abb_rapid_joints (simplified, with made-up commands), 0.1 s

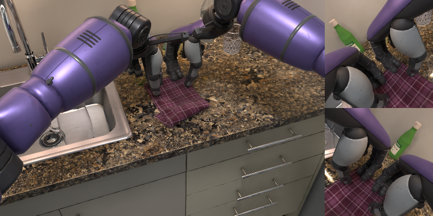R joints 61 3 -42 51 42 -64 5, 992 -31 30, -10 10 -99, 89 45 -4, 31, tips 26 54 218, 41 110 219, 11 112 220, -17 71 115, -37 68 105. L joints 66 15 -66 65 42 -63 45, 975 69 30, -5 -12 -99, -99 10 4, 30, tips 26 -54 217, 41 -110 220, 11 -111 219, -17 -70 116, -37 -68 104. Torso joints 587. Camera 113 202 713, 73 -13 -67, -21 -98 -4
T_ROB_R: MoveAbsJ [61.0,3.1,-42.3,50.8,42.1,-64.3,4.8], v10, fine, tool0;
T_ROB_R: g_MoveTo 31.2;
T_ROB_R: Set_thumb [26.1,53.5,217.5];
T_ROB_R: Set_index [41.1,110.0,219.3];
T_ROB_R: Set_middle [11.1,111.7,219.6];
T_ROB_R: Set_ring [-17.3,70.6,115.3];
T_ROB_R: Set_little [-37.4,68.0,104.5];
T_ROB_L: MoveAbsJ [66.0,14.5,-66.5,65.3,42.3,-63.3,45.4], v10, fine, tool0;
T_ROB_L: g_MoveTo 30.0;
T_ROB_L: Set_thumb [26.3,-54.0,217.4];
T_ROB_L: Set_index [41.2,-109.8,219.7];
T_ROB_L: Set_middle [11.0,-110.5,219.2];
T_ROB_L: Set_ring [-17.2,-70.4,115.8];
T_ROB_L: Set_little [-37.3,-68.5,103.9];
Set_torso [587.0];

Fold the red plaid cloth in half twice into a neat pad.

T_ROB_R: MoveAbsJ [60.7,3.1,-42.4,50.5,41.9,-63.8,4.9], v40, fine, tool0;
T_ROB_R: g_MoveTo 33.9;
T_ROB_R: Set_thumb [26.1,53.7,217.5];
T_ROB_R: Set_index [41.1,110.1,219.3];
T_ROB_R: Set_middle [11.3,117.6,222.2];
T_ROB_R: Set_ring [-17.4,71.1,114.8];
T_ROB_R: Set_little [-37.0,68.0,104.5];
T_ROB_L: MoveAbsJ [65.7,14.5,-66.5,65.1,42.2,-62.7,45.4], v40, fine, tool0;
T_ROB_L: g_MoveTo 33.9;
T_ROB_L: Set_thumb [26.3,-53.3,217.7];
T_ROB_L: Set_index [41.6,-110.4,219.1];
T_ROB_L: Set_middle [11.7,-117.8,222.3];
T_ROB_L: Set_ring [-17.2,-70.4,115.4];
T_ROB_L: Set_little [-37.0,-68.9,103.5];
